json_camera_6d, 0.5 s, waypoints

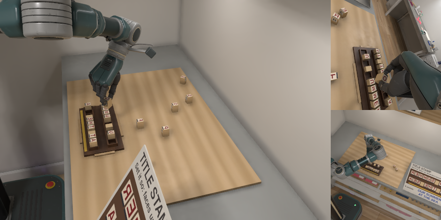R -185 -33 954, -17 76 63, -45 51 -73, 8, tips 15 30 124, 15 61 126, 6 45 63, -10 43 56, -22 41 51. Base. Camera 643, 1 -82 -58
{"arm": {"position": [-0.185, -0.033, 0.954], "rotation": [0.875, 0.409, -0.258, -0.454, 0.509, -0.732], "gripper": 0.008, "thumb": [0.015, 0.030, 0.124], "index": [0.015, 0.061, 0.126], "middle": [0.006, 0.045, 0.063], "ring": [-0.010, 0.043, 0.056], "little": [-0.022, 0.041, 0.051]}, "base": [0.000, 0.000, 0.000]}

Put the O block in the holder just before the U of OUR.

{"arm": {"position": [-0.163, 0.034, 0.888], "rotation": [0.356, 0.673, -0.649, -0.930, 0.191, -0.312], "gripper": 0.000, "thumb": [0.017, 0.044, 0.120], "index": [0.018, 0.047, 0.121], "middle": [0.006, 0.045, 0.063], "ring": [-0.010, 0.044, 0.056], "little": [-0.021, 0.041, 0.051]}, "base": [0.000, 0.000, 0.000]}
